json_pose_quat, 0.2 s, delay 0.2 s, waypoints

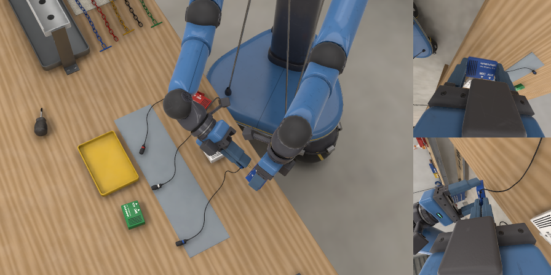R 755 126 89, 9 84 -54, 3 -54 -84, 7. L 760 183 68, 10 -24 -97, 97 -19 15, 64. Camera 1475 365 1498, -46 -22 -86, -41 91 -1
{"right": {"position": [0.755, 0.126, 0.089], "rotation": [0.478, -0.877, 0.010, -0.048], "gripper": 0.007}, "left": {"position": [0.760, 0.183, 0.068], "rotation": [0.127, 0.770, 0.625, -0.035], "gripper": 0.064}}

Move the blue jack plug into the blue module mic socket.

{"right": {"position": [0.757, 0.136, 0.083], "gripper": 0.000}, "left": {"position": [0.761, 0.182, 0.067], "rotation": [0.126, 0.771, 0.623, -0.039], "gripper": 0.055}}
